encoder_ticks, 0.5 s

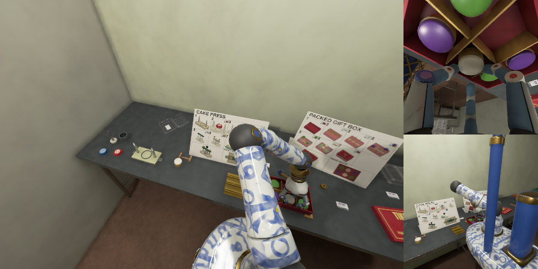R joints -33 66 -62 114 52 49 19, 405 -165 58, -24 -25 -94, 29 -94 18, 44, tips 0 -32 147, 28 18 148, -21 12 145. Torso joints 588. Base. Camera 16 176 812, 65 21 -73, 31 -95 0
1673,2803,1346,3342,2640,2607,2264,44,0,-32,147,28,18,148,-21,12,145,588,0,0,2048

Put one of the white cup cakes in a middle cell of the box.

1675,2820,1350,3339,2661,2604,2255,47,0,-35,147,29,18,148,-23,13,145,589,0,0,2048
